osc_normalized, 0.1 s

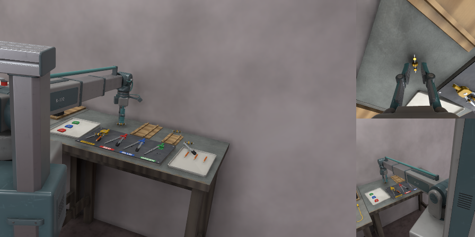R 824 -292 37, 0 0 -100, -98 -19 0, 26. Base. Camera -797 -334 607, 94 -16 -31, -12 -98 13

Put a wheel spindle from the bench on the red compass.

[0.005, 0.001, -0.019, 0.000, 0.000, 0.000, 0.47, 0.000, 0.000, 0.000]
